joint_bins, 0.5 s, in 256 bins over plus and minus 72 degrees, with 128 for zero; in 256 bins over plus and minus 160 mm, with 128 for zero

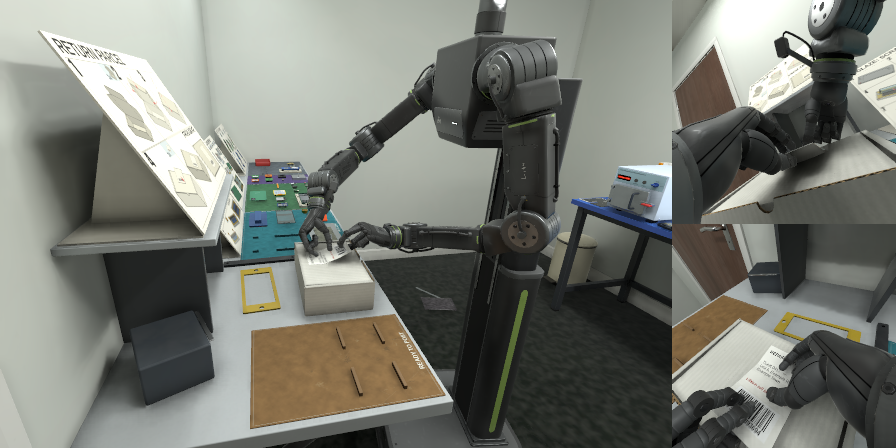R joints 45 21 -79 83 62 -38 51, 445 83 940, -44 52 -73, 89 37 -27, 16, tips 13 18 104, 13 57 104, 5 37 63, -8 34 55, -18 33 50. L joints -15 12 -47 94 76 67 -58, 387 83 954, 84 9 -53, -47 -34 -81, 7, tips 11 -30 105, 20 -47 106, 5 -51 105, -8 -35 48, -18 -34 44. Torso joints 909. Base. Camera 462 912 1326, -6 -93 -35, -100 6 2

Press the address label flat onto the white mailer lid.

128 128 128 128 128 128 128 73 128 128 128 127 131 129 128 128 128 128 128 128 128 128 128 128 128 128 128 128 128 128 87 129 134 126 128 126 127 128 128 128 128 129 133 129 130 130 128 128 128 128
